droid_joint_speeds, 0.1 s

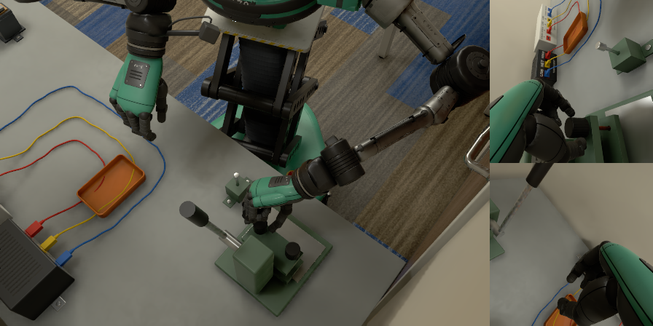R joints 108 31 -77 111 -112 96 -104, 488 -23 283, 0 0 -100, 100 0 0, 13, tips 15 27 124, 15 66 125, 6 43 75, -10 40 67, -21 39 60. L joints 49 63 -43 109 93 -53 -67, 531 185 106, 47 -6 -88, -3 100 -9, 20, tips 15 -23 124, 15 -72 126, 6 -44 71, -10 -41 61, -22 -40 56. Torso joints 224. Base. Camera 853 309 958, -45 -20 -87, -35 94 -4

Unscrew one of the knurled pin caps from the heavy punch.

[0.00, 0.00, 0.00, 0.01, 0.00, 0.00, 0.00, 0.87, 0.000, 0.000, 0.000, 0.000, 0.000, 0.000, 0.000, 0.000, 0.000, 0.000, 0.000, 0.000, 0.000, 0.000, 0.000, 0.51, -0.71, -0.04, -1.25, 0.75, -1.69, -1.99, 0.80, 0.000, 0.000, 0.000, 0.000, 0.000, 0.000, 0.000, 0.000, 0.000, 0.000, 0.000, 0.000, 0.000, 0.000, 0.000, 0.000, 0.000, 0.000, 0.00]
